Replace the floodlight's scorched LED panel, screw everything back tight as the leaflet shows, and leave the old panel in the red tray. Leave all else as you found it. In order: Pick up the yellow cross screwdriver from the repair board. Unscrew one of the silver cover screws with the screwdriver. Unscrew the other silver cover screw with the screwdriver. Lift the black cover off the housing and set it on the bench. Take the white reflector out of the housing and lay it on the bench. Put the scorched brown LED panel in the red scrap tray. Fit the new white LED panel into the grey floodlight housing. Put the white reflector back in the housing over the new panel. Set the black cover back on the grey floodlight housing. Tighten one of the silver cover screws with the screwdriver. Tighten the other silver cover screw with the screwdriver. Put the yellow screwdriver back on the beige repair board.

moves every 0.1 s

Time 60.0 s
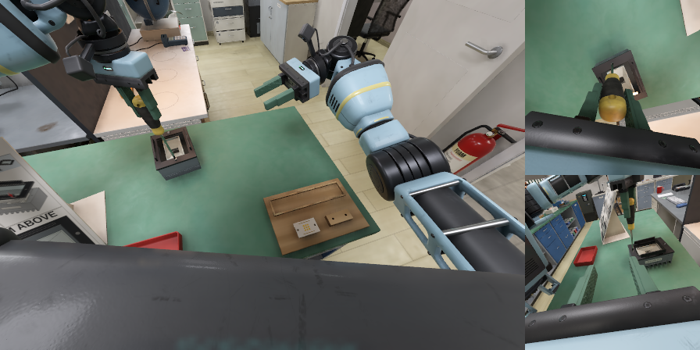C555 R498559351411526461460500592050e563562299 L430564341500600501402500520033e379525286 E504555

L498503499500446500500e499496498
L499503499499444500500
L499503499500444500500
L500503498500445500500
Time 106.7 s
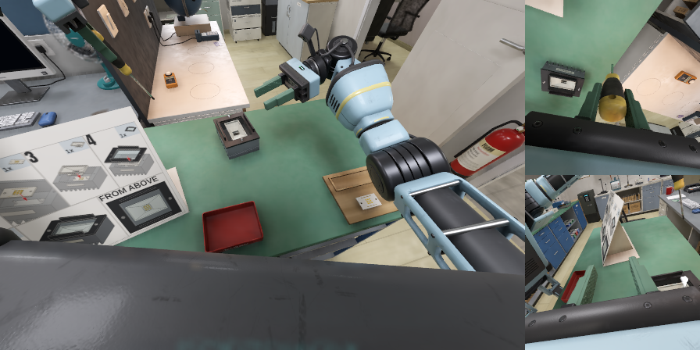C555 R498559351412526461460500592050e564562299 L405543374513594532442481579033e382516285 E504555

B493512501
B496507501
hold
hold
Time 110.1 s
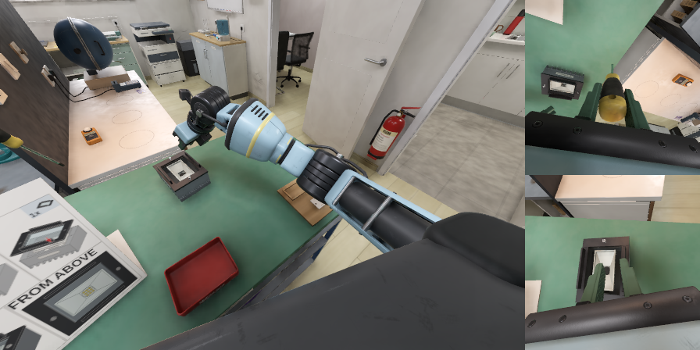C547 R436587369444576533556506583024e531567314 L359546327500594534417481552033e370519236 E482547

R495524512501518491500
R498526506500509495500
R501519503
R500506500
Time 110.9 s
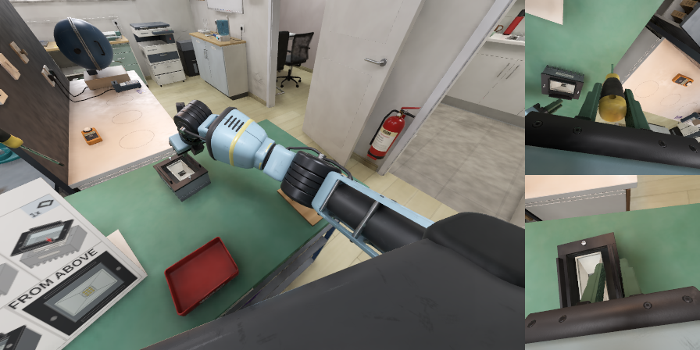C547 R435598372457580542570500572024e524566311 L359546327500594534417481552033e370518236 E482547

R503520497
R500514499
R500508500
hold
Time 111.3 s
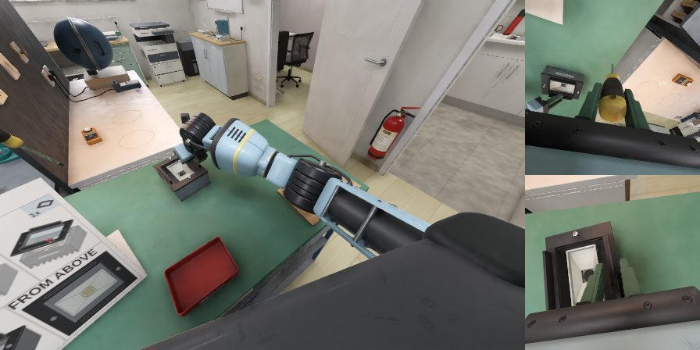C547 R435605371457580542570500572024e525570310 L359546327500594534417481552033e370519236 E482547

hold
R500500500500500500476
hold
hold
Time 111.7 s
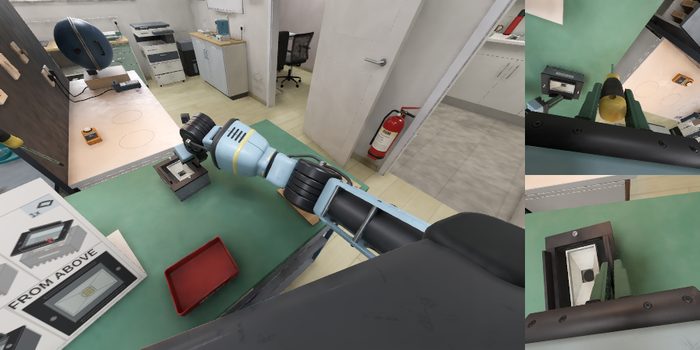C547 R435605371457580542570500572007e525570310 L359546327500594534417481552033e370518236 E482547

hold
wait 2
R500496500
R500493500
R500490500
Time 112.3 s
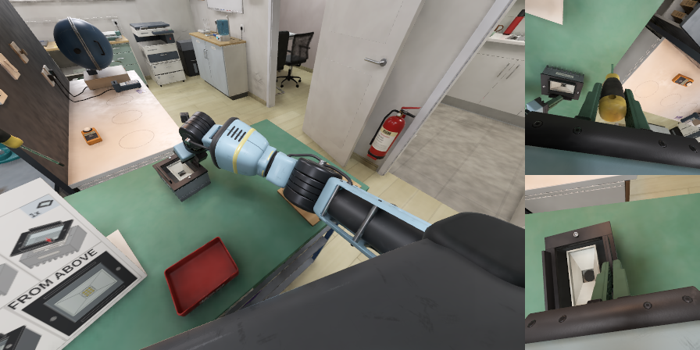C547 R435603371457580542570500572004e525569310 L359546327500594534417481552033e370519236 E482547

R500491499
R500494499
hold
hold
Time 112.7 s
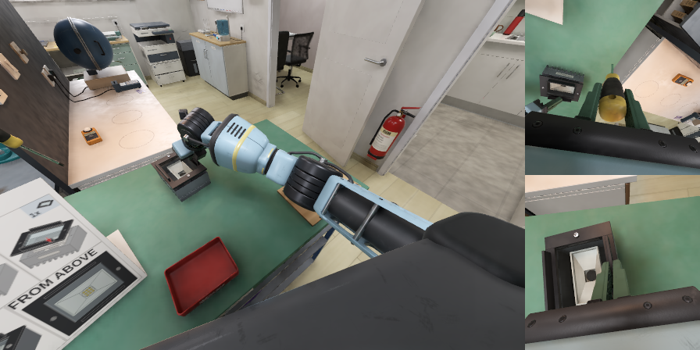C547 R435601371458580542570500572004e525568310 L359546327500594534417481552033e370518236 E482547

R506483501
R515469502
R535474506e531504512
R553491509
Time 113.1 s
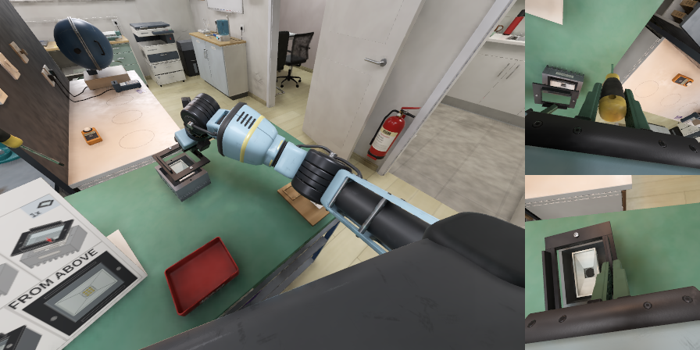C547 R440593372457580542570500572004e532567314 L359546327500594534417481552033e370518236 E482547

R563500511
R564500511500500501500
R564501510
R561504509
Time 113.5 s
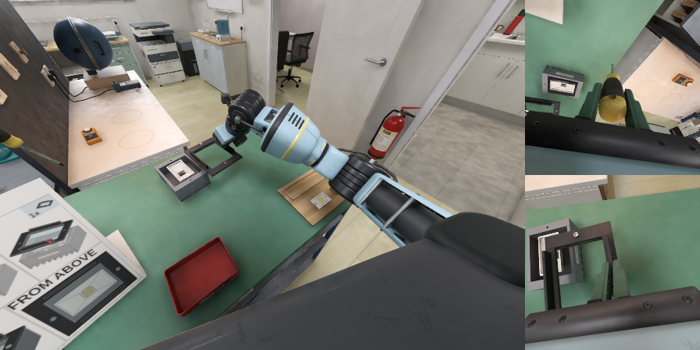C547 R470592377457579543570500572004e557574317 L359546327500594534417481552033e370519236 E482547

R549517508
R534532506
R518541503
R506542501
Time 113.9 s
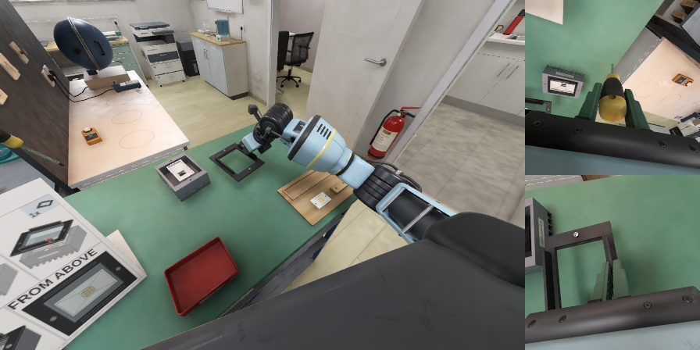C547 R485604379457580542570500572004e570581314 L359546327500594534417481552033e370519236 E482547

R500537499
R499529499
R500520500
R500513500
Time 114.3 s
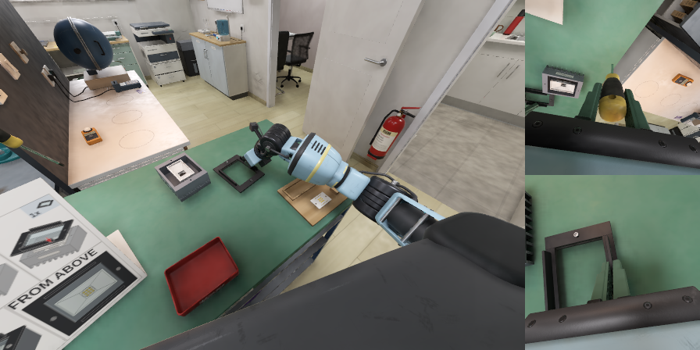C547 R485618379457580542570500572004e571586311 L359546327500594534417481552033e370518236 E482547

R500505499
R500501499
hold
hold
R500501500500500501540
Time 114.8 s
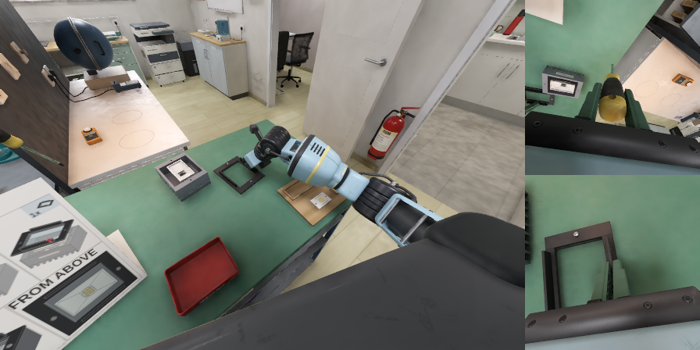C547 R485619379457580542570500572004e570586311 L359546327500594534417481552033e370519236 E482547

R500501500500500501540
R500501500500500500540
R500500500500500500540
R500500500500500500527
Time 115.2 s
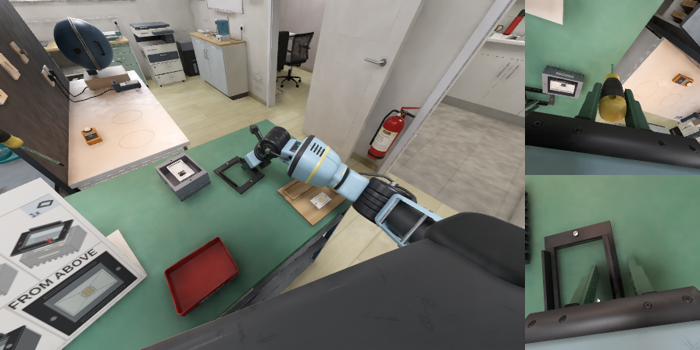C547 R485619379457580542570500572044e570586311 L359546327500594534417481552033e370519236 E482547

hold
hold
hold
R500491500
